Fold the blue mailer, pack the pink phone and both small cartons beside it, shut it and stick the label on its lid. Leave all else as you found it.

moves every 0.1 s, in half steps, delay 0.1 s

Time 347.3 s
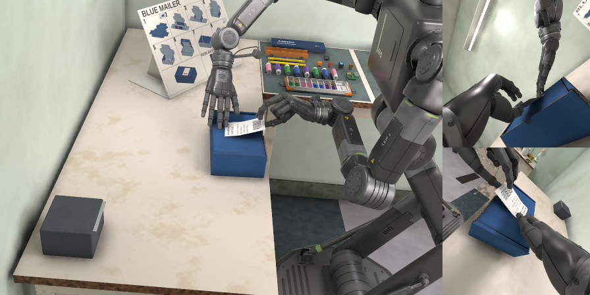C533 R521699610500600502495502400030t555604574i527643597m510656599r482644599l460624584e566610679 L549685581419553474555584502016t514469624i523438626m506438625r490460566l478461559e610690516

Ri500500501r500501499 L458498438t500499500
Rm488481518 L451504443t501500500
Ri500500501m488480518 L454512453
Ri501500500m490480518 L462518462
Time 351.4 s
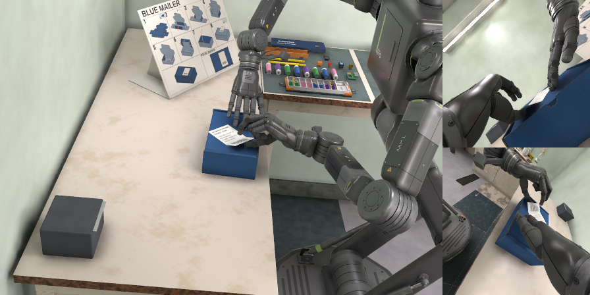C533 R541699611499600502490502400029t555604574i527643596m511652603r482645598l460624584e573608690 L535688564416552513549584477025t516478626i523438626m506438625r490460566l478461559e606671475

Rm504489510 L496508500500538500500t502503501
Rm503489510 L496508500500532498500t502501501
Rm503490510 L496508500500524498500t502500500
Rm502490510 L498506500500514500500t501500500
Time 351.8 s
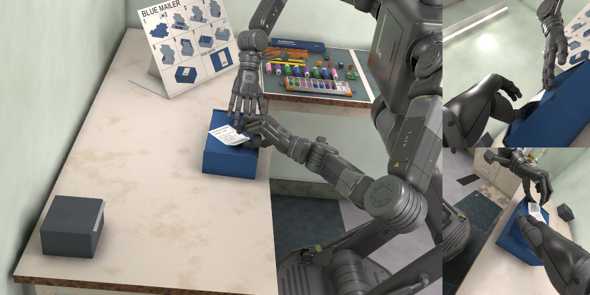C533 R541699611499600502491502400029t555604574i527643596m509652603r482645598l460624584e573608690 L535688564422553534542584465023t516476626i523438626m506438625r490460566l478461559e605662467

Rm501490510 L498504500500506500500t501499500
Rm501490510 Lt500498500
Rm500490509 Lt500498500
Rm500490509 Lt499496499
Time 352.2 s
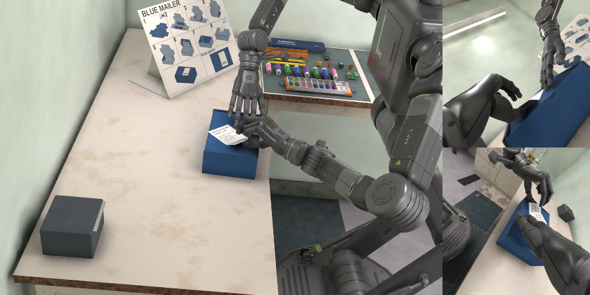C533 R541699611499600502492502400029t555604574i527643596m507653603r482645598l460624584e573608690 L535689565425553539540584462021t517474626i523438626m506438625r490460566l478461559e605660466

Rm500490509 Lt498496499
Lt498491499i500506499m500505500
Rm500490510 Lt499493499
Rm500491510 Lt500494500i500506500m500505500
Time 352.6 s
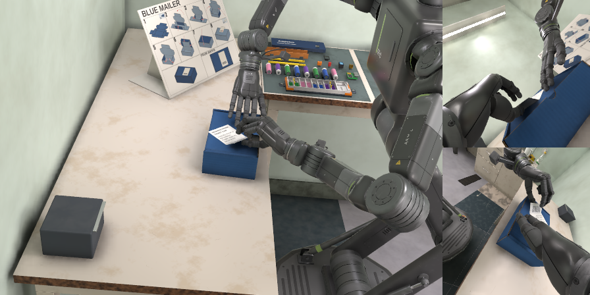C533 R541699611499600502492502400029t555604574i527643596m505653602r482645598l460624584e573608690 L535689565425553539539584462015t515469625i523439626m506439625r490460566l478461559e605660466

Lt500495500i500504500m500505500
Li500504500m500505500
Lt500495500i500505500m500505500
Rm501491509 Lt500497500i500501500m500501500
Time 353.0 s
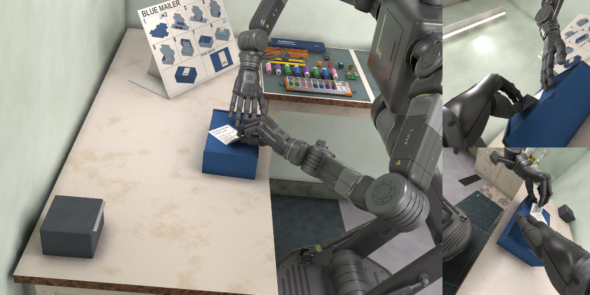C533 R541699611499600502493502400029t555604574i527643596m505653602r482645598l460624584e573608690 L535689565425553539539584462001t515462625i524446625m506445625r490460566l478461559e605660466

Lt500494498i499502499m500503498l501500499
Lt501489495i499503497m499505496r500500497l501500497
Rm500491509 Lt501486494i499505497m499507496
Lr500500497
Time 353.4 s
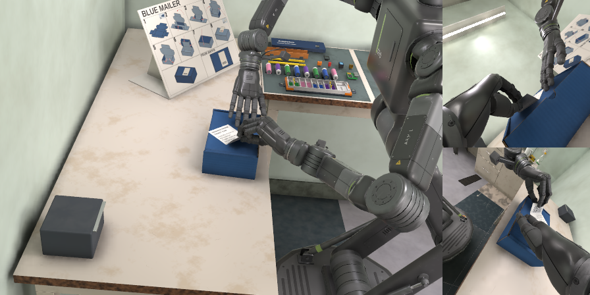C533 R541699611499600502493502400029t555604574i527643596m505653602r482645598l460624584e573609690 L535689565425553539540584462000t515460624i523448625m507446625r490460565l479461558e605660466

Lm500507497r500500497l500500498
Li499505499l501500498
Rm501491508 Lr500500497l501499498
Lr500500497l500499498
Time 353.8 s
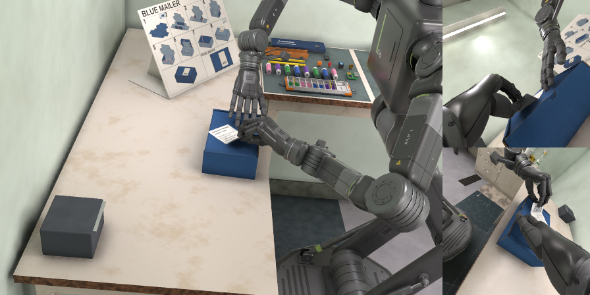C533 R541699611499600502493502400029t555604574i527643596m504653603r482645598l460624584e573609690 L535689565425553539539584462000t515459624i524449624m507447625r490460561l479461555e605660466

Ll500500498
Rm501490510 Lr500499498l500500498
hold
hold
L498502500r499499499l500499499
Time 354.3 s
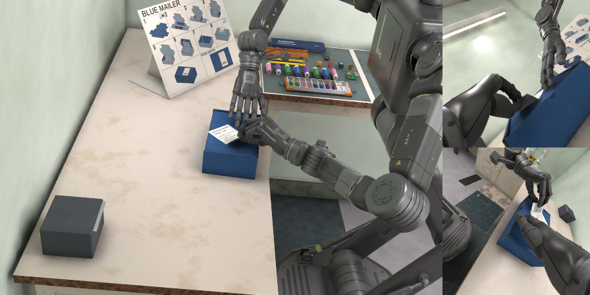C533 R541699611499600503493502400029t555604574i527643596m504653602r482645598l460624584e573608690 L535689565425553539539584462000t515459624i524449625m507447625r491459558l479460552e605660466

hold
hold
L498500502r500499499l500499499
L496496504
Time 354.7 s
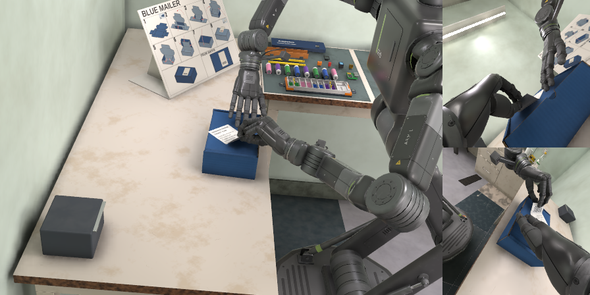C533 R541699611499600503493502400029t555604574i527643596m504653602r482645598l460624584e573608690 L535689565425553539540584462000t515459624i524449625m507447625r490459557l478459552e605660466

L496492504
L496492504
Rm501490511 L496492502e492494501
L496492504e490494501
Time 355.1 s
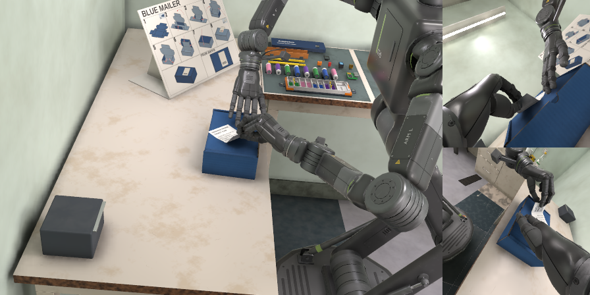C533 R541699611499600503493502400029t555604574i527643596m504653602r482645598l460624584e573608690 L534687565425553539540584462000t515459624i524449625m507446625r490458556l478458551e604660466

Rm501491510 L494492503
Rm501492509 L494492503
L494492503
Rm501492508 L494492503
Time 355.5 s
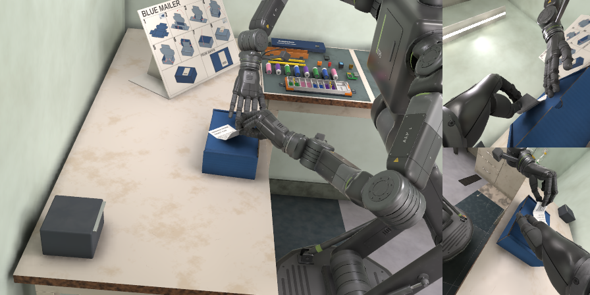C533 R541699611499600502493502400030t555604574i527643596m504653602r482645598l460624584e573609690 L534684566425553539539584462000t515459624i524449625m507446625r490458556l478458551e603659466

L494494503
L494494503
Rm500493508 L494494503
Rm500492508 L494494503
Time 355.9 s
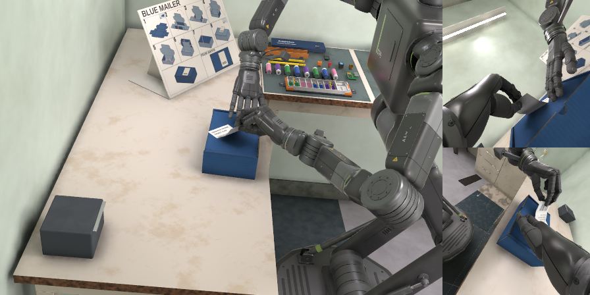C533 R541699611499600502493502400030t555604574i527643596m504653602r482645598l460624584e573609690 L533682567425553539539584462000t515459624i524449625m507446625r490458556l478458551e602659466

L494494503t502488496m498508496r500499499
Rm501489511 L494494503t502493498i499503499m499505498
Rm501491509 L496496502m499504498
Lt502492497
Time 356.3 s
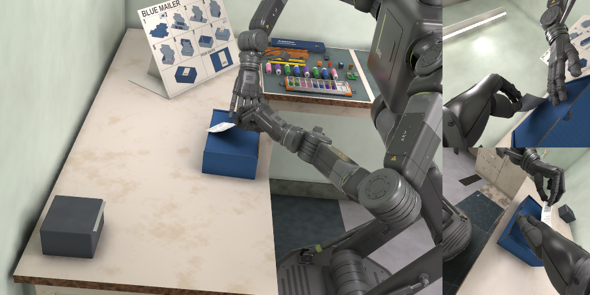C533 R541699611499600503493502400030t555604574i527643596m504654602r482645598l460624584e573609690 L532681568425553539540584462000t515459624i524448625m506448625r490457556l478458551e601659467

hold
hold
hold
hold
L500504498
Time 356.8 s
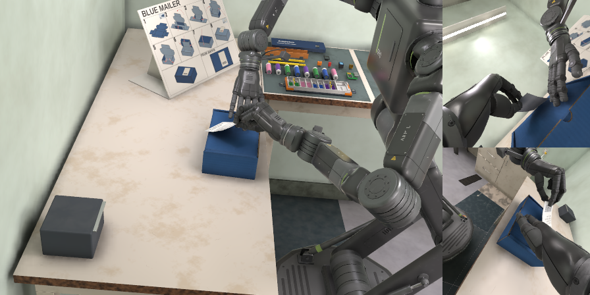C533 R541699611499600503493503400030t555604574i527643596m504654601r482645598l460624584e573608690 L531680568425553539539584462000t515459624i524448625m506448625r490457555l478458551e601659467

Rm501491509
hold
hold
R503492510 L502484496i499504498m500503499
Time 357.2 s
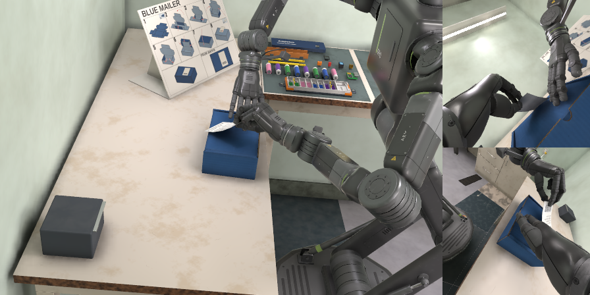C533 R541699611499600503493503400030t555604574i527643596m504654601r482645598l460624584e573608690 L532680568425553539539584462000t515459624i524448625m506448625r490457555l478458551e601659466

R504468520 L505466494
R495454534508502497500m501492508 L506458497500496500500
R486454545506506499500m500502499 L506464505500490500500
R472460562504510498500m499507493 L504478517500480500500e479520528
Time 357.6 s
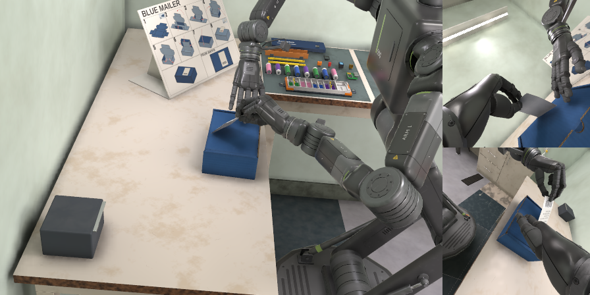C533 R541692616501600506492506401025t555604574i527643596m505645610r482645598l460624584e576604692 L532674567424553537540584463000t515459624i524448625m506447625r490457555l478458551e601656465

R463470571502512500500m499507492 L503492528500470500500e473542554
R461478568500512500500 L502498536500466500500
R468484555500510500500m500502498 L504500539500464500500
R483492530m500501499 L504500539500462500500
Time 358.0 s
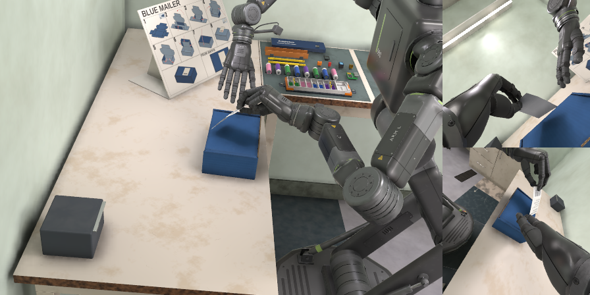C533 R533685630502600507484507402029t555604574i527643596m504652602r482645598l460624584e583603699 L533671573418553520547584473000t515459624i524448625m506447625r490457555l478458551e596664475

R495498510502502500500 L504498539500460500500
R500502500 L502498536500460500500e487552611
L500500536500462500500t501491497i499505498m500504498
L501500530498470500500t501490497
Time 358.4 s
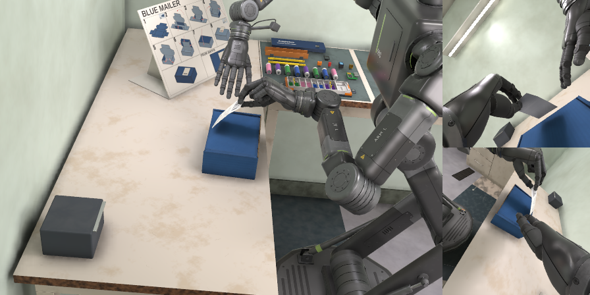C533 R532685633502600507482508402029t555604574i527643596m504653602r482645598l460624584e585603700 L533670580415553496553584488000t515459624i524448625m506447625r490457555l478458551e593677498

L502500524500476500500
L503500512500486500500
hold
hold
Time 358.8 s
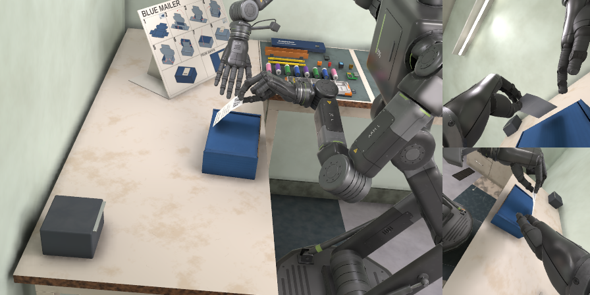C533 R532685633502600507482508402029t555604574i527643596m504653602r482645598l460624584e585603700 L533670584417553483555584495000t515459624i524448625m507447625r490457555l478458551e593682513

hold
L502516498500498502500
L504532498500494502500
L508538499500494500500
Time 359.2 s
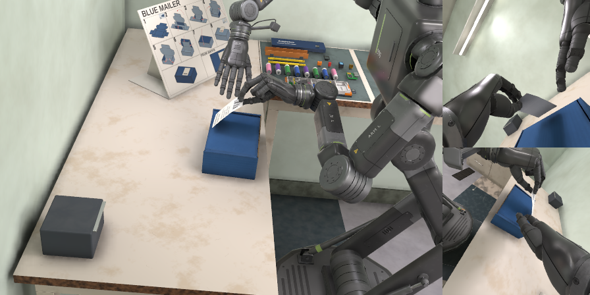C533 R532685633502600507482508402029t555604574i527643596m504653602r482645598l460624584e585603700 L533672584417553482554584496000t515459624i524448625m507447625r490457555l478458551e593682513

L512536497
L516534498e510504497
L516536498
L517534496
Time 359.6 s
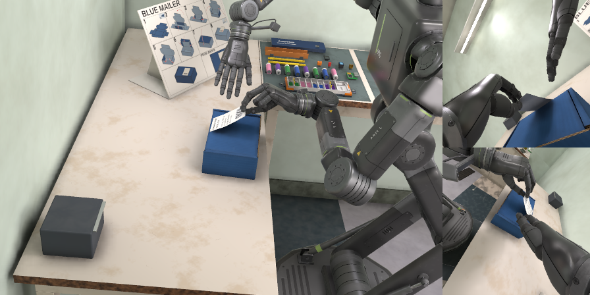C533 R532685633502600507482508402029t555604574i527643596m504653602r482645598l460624584e585603700 L536679584417553481554584497000t515459624i524448625m507447625r490457555l478458551e596684513

L519536496
L516534498
L512534499
L506522499
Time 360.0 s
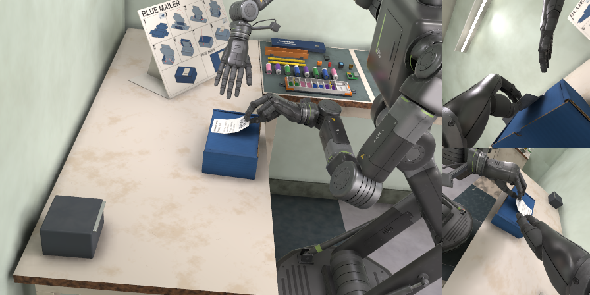C533 R532685633502600507482508402029t555604574i527643596m504653602r482645598l460624584e585603700 L540687583417553481554584497000t515459624i524448625m507447625r490457555l478458551e600686512

hold
hold
hold
R492508475
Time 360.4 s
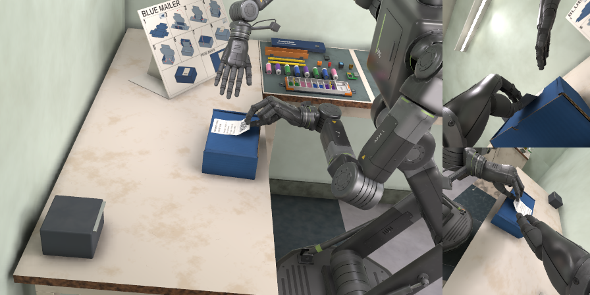C533 R532685633502600507482508402029t555604574i527643596m504653602r482645598l460624584e585603700 L540688583417553481554584497000t515459624i524448625m507447625r490457555l478458551e601686512

R485516450
R482520436498500500500
R482522434
R483522432
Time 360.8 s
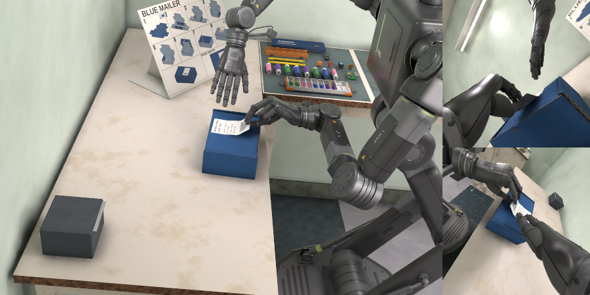C533 R529688622502600507482507402029t555604574i527643596m504653602r482645598l460624584e578603695 L540688583417553481555584497000t515459624i524448625m507447625r490457555l478458551e601686512

R482524436500500502500
R486528454
R492532475
R499534490
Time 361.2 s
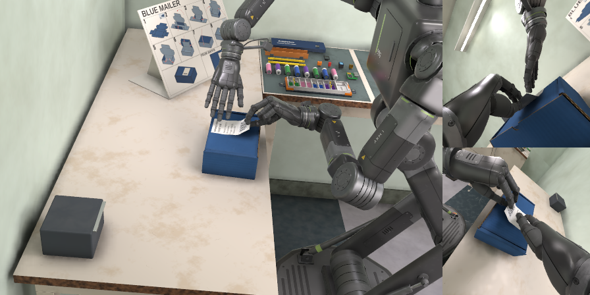C533 R526693611502600507482507402029t555604574i527643596m504653602r482645598l460624584e570606685 L540688583417553481555584497000t515459624i524448625m507447625r490457555l478458551e601686512

R500534498
R502532500
R502532500
R502526500m499499502
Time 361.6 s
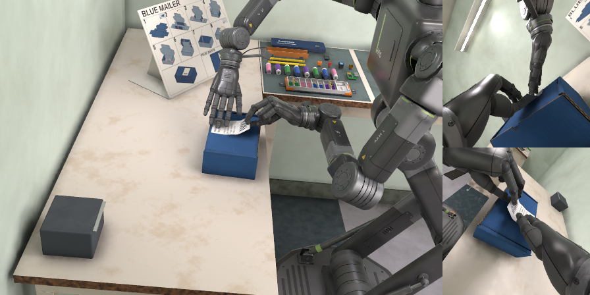C533 R525699610500600505482505402031t555604574i527643596m505656598r482646597l460624584e568610683 L540688583417553481554584497000t515459624i524448625m507447625r490457555l478458551e601686512

Ri500499501m499496506r500499500
R502516498i500499502m499494508r500499501
Rm499495507r500498503
R502512498m499494508r500498502
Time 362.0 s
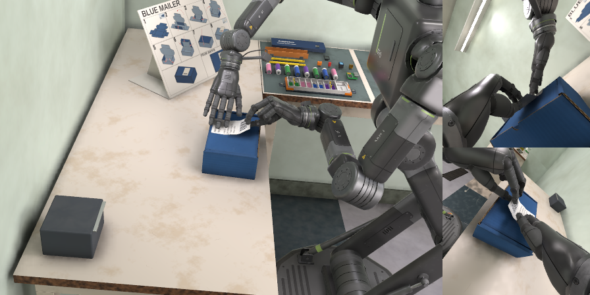C533 R525700610499600502482502402032t555604574i527644596m505658596r482647595l460624584e569612685 L540688583417553481554584497000t515459624i524448625m507447625r490457555l478458551e601686512

R502498498i500498502m499493508r500497503
R504482498m498493509r500497503
R508472499m499493508
R514470499i500501499m499494507r500501500 L502502498
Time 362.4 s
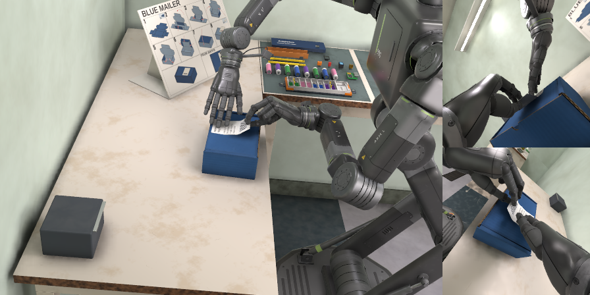C533 R526697610501600504482504402029t555604574i527642598m504654602r482644598l460624584e569610684 L540688583417553481555584497000t515459624i524448625m507447625r490457555l478458551e601686512

R524478496m500499501r500501499 L506502499
R532488497m501503497 L510502499
R522494498m501503496 L510502499
R508498499m501502497r500499500 L510502497
